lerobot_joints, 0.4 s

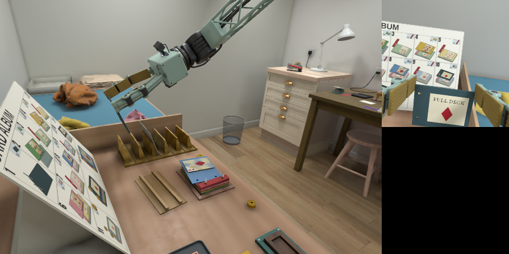R joints 61 63 67 87 52 57, 813 -864 1017, 90 0 -44, 0 -100 0, 124. Torso joints 158. Base. Camera 927 -168 1218, -45 -80 -40, -88 48 3
{"j1.pos": 60.9, "j2.pos": 63.3, "j3.pos": 67.4, "j4.pos": 86.5, "j5.pos": 51.7, "j6.pos": 57.3, "grip.pos": 71, "t1.pos": 157.8, "forward.pos": 0.0, "left.pos": 0.0, "turn_left.pos": 0.0}

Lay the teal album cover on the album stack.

{"j1.pos": 59.2, "j2.pos": 57.8, "j3.pos": 72.3, "j4.pos": 74.5, "j5.pos": 45.7, "j6.pos": 66.5, "grip.pos": 70, "t1.pos": 157.8, "forward.pos": 0.0, "left.pos": 0.0, "turn_left.pos": 0.0}
